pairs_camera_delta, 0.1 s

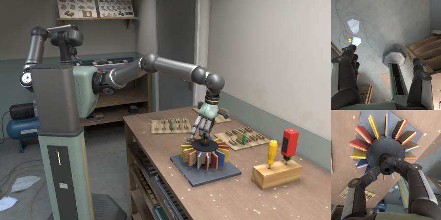R 177 103 1177, -11 92 37, -61 23 -75, 26, tips 0 -20 145, 23 10 144, 0 24 147, -23 77 145. L -721 -343 2083, 1 93 36, 99 3 -11, 126, tips 0 76 145, 23 -74 147, 0 -74 147, -23 -74 147. Base. Camera 678, -1 -94 -35

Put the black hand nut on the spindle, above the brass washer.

R: position x=+1 y=+6 z=+2 grip=-15 thumb thumb_x=+0 thumb_y=+11 thumb_z=-4 index index_x=+0 index_y=+3 index_z=+1 middle middle_x=+0 middle_y=-22 middle_z=-8 ring ring_x=+0 ring_y=+0 ring_z=+0 | L: position x=+1 y=+0 z=-1 | base forward=+0 left=+0 turn_left=+0.0
